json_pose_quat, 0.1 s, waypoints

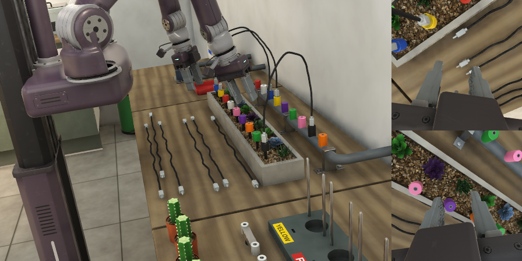R 466 -20 145, 31 -5 -95, 66 -71 26, 42. L 362 250 132, 19 -6 -98, -69 -72 -9, 42. Base. Camera 133 -1293 589, 13 92 -37, 98 -18 -12
{"right": {"position": [0.466, -0.020, 0.145], "rotation": [0.085, 0.914, 0.373, 0.138], "gripper": 0.042}, "left": {"position": [0.362, 0.250, 0.132], "rotation": [0.007, -0.922, 0.374, -0.098], "gripper": 0.042}, "base": [0.000, 0.000, 0.000]}

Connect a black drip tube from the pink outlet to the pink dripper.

{"right": {"position": [0.422, -0.093, 0.135], "rotation": [0.137, 0.879, 0.456, 0.033]}, "left": {"position": [0.350, 0.237, 0.117], "rotation": [0.055, -0.884, 0.465, 0.009]}}
